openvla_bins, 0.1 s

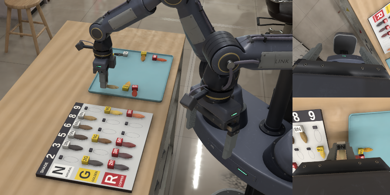R -159 -56 1456, -3 80 60, 17 -59 79, 23. L 142 92 884, -3 80 59, -59 -49 64, 110. Camera 1748, 3 -80 -59

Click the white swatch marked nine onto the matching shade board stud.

117 139 118 129 129 128 0 128 128 128 128 128 128 255
